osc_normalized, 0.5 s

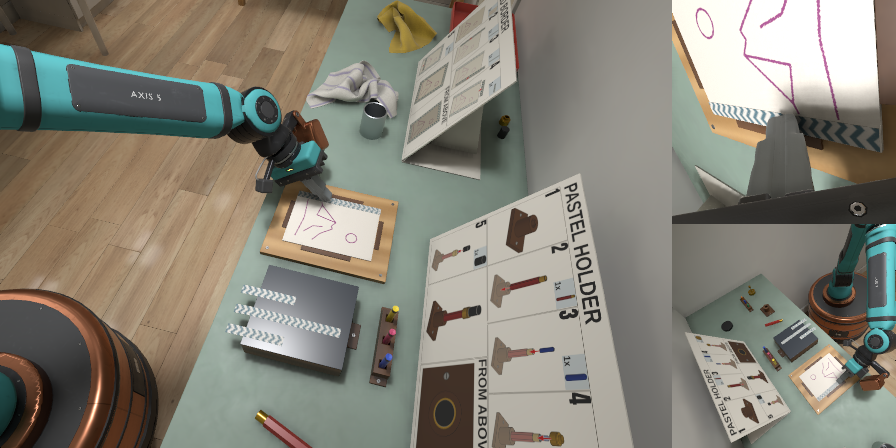R 635 569 31, 65 3 -76, -76 -4 -65, 0. Camera 735 85 662, -8 55 -83, 96 27 9

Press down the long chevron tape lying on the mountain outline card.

[-0.264, -0.027, 0.082, 0.001, 0.000, -0.003, 0.42]
